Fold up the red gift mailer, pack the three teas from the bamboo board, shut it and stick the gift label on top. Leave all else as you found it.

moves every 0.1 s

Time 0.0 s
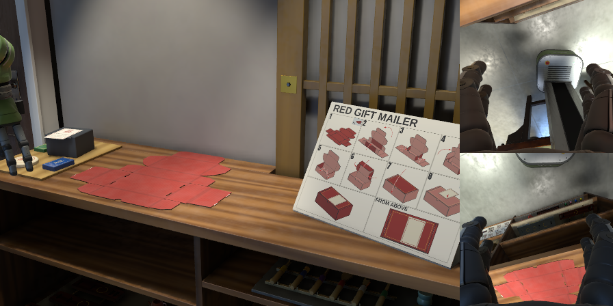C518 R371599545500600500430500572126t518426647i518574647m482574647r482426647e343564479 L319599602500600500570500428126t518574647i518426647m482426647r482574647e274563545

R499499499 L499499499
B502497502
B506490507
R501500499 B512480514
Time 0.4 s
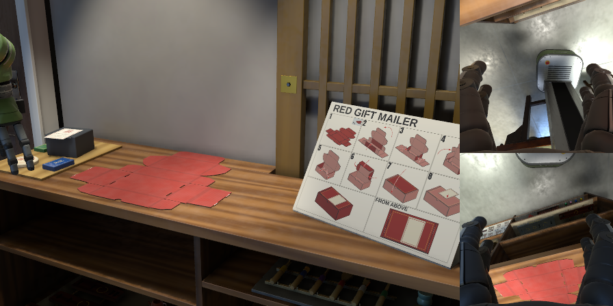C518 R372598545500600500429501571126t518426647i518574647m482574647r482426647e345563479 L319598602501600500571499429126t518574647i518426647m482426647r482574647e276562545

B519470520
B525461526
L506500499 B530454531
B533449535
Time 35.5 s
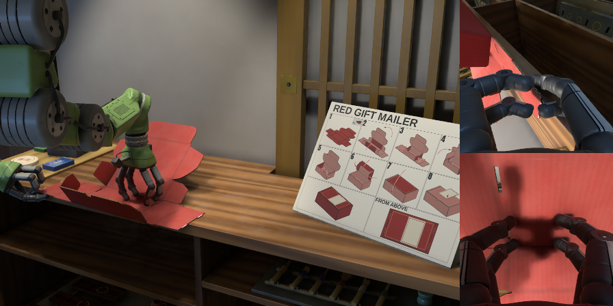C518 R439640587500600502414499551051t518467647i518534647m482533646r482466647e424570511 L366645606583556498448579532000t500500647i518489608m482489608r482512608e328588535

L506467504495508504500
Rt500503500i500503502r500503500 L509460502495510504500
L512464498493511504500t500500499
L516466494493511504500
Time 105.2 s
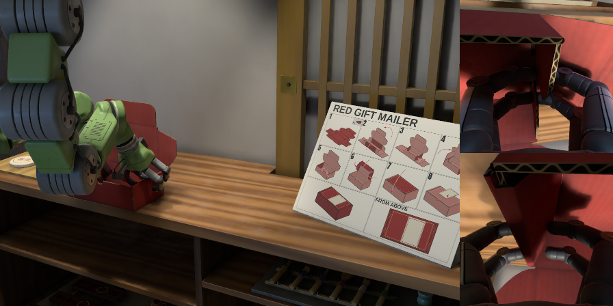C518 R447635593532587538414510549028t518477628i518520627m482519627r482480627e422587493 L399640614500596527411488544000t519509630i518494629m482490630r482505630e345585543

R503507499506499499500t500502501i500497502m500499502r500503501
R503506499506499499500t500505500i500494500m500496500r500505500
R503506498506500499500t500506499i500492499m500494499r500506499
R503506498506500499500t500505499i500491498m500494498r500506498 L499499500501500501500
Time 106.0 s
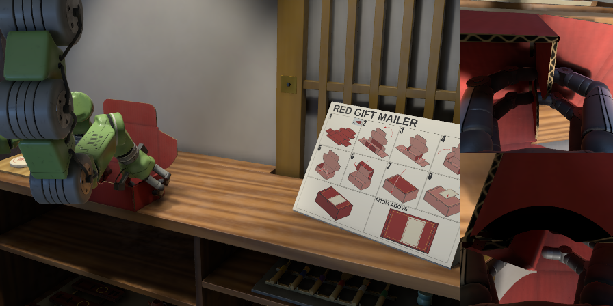C518 R447637594532581549413504550023t518482628i518522628m482514627r482482628e422589487 L399640614500596527411487545000t519509630i518494629m482490630r482504630e345585543

Rt500503498i500487496m500496498r500509496
R502503498t500504498i500487496m500495498r500510496
Ri500486495m500494497
Rt500504498i500485495r500511495
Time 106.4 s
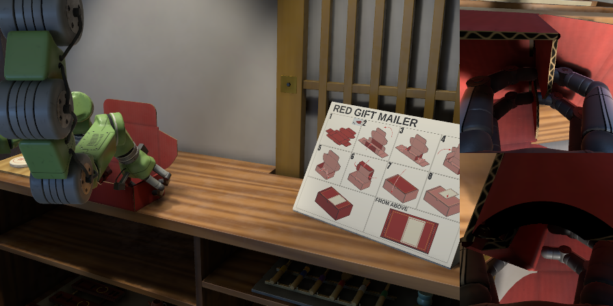C518 R447637594532581549413504550022t518483628i518521628m482513627r482483628e422589487 L399640614500596527411487545000t519509630i518494629m482490630r482504630e345585543

R502502498t500505498m500493497
Ri500484494m500492496r500512494
Rt500506497r500513493
Ri500485493m500492495r500513493
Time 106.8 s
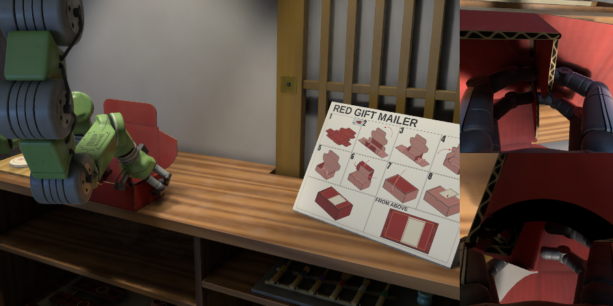C518 R448637594532581549413504550016t518485628i518517628m482512626r482484628e422589486 L399640614500596527411487545000t519509630i518494629m482490630r482504630e345585543

Rt500505497i500487494m500492496r500513493
Rm500492497
R499500498500499499500t500509498i500487495m500487496r500517493
Rt500509498i500488495m500486495r500517493
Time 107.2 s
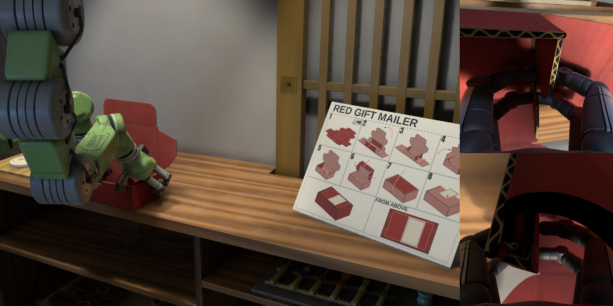C518 R448637594532581549413505549006t518488626i518510626m482509625r482487626e422589486 L399640614500596527411487544000t519509630i518494629m482490630r482505630e345585543

R500500499i500487494m500486493
Rt500509496r500518490
Ri500486492m500485491r500518489
Rt500507496i500488493m500487493r500515491 L500500500t500488491i499514492m499518488r500482485
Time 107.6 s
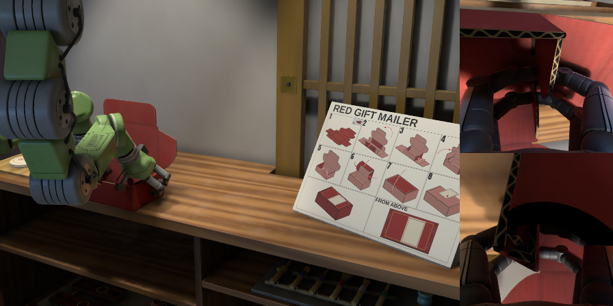C518 R448637594532581549413505549005t518489628i518510628m482510627r482488628e422589486 L399640614500596527411487544000t519509630i518494629m482490630r482505630e345585543

R501501502t500505498i500491496m500490495r500512494 L501500502t500491493i499511495m499514491r499485488
R502501504t500503498i500494497m500493496r500510495 L502499504t500492494i499508496m499512492r499487490
R503500504t500502499i500496498m500494497r500508496 L503499504t500493495i499507498m499510494r500489492
R503500504500500500500t500501500i500497499m500496498r500507497 L503499504t500494496i499505499m500509495r500490493
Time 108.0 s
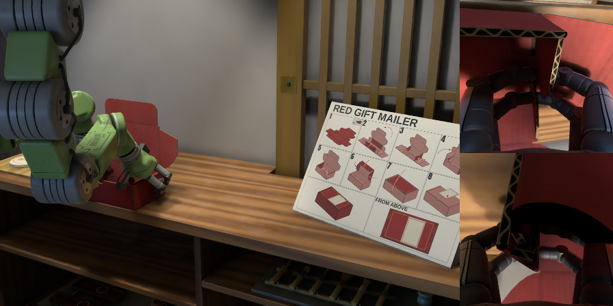C518 R449637595532581549413505549006t518489628i518510628m482510627r482488628e422589487 L400640616500596527411487544000t519509630i518494630m482490630r482505630e346584544

R503500504i500498499r500506497 L503499504500500500500t500495496m500508495r500491493
R502500504501500500500t500501500 L503499504i500504498
R502501503505499497500t499500500i500499500r500505498 Lm500507496r500492494
R502503502509498495500t500499500m500497499 L500499500t499496497i500504499
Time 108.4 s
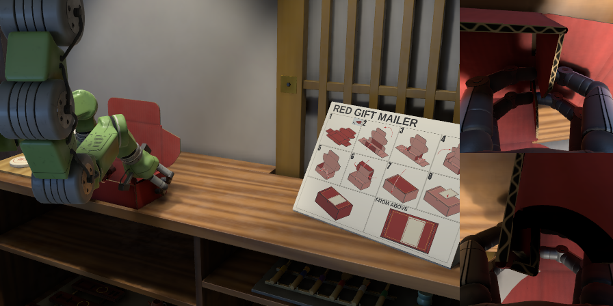C518 R450637597534578553413504549007t518488628i518511628m482510627r482488628e422589488 L401639618500596526411488544000t519509630i518493630m482490630r482505630e347584546

R502505501510498494500 Lm500506497
R501506501509499495500i500499500r500504498 Li500503499r500493495
R501508500506499497500t500501500i500497499m500499500r500503499 Lt500496497
R500510499503499498500 Li500504498
